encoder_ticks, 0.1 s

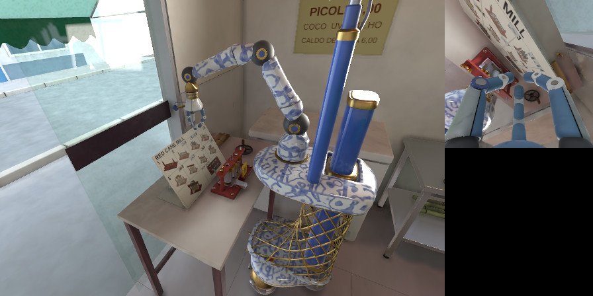R joints -4 24 14 88 -6 69 87, 528 117 309, 0 1 -100, 36 -93 -1, 19, tips 0 -18 146, 15 9 147, -15 9 146. Torso joints 591. Base. Camera -55 913 772, 41 -75 -53, -89 -46 -4
2005,2322,2203,3048,1984,2830,3037,19,0,-18,146,15,9,147,-15,9,146,591,0,0,2048

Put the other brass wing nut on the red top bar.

2031,2370,2189,2927,1981,2901,2988,20,0,-18,147,15,9,147,-15,9,146,591,0,0,2048
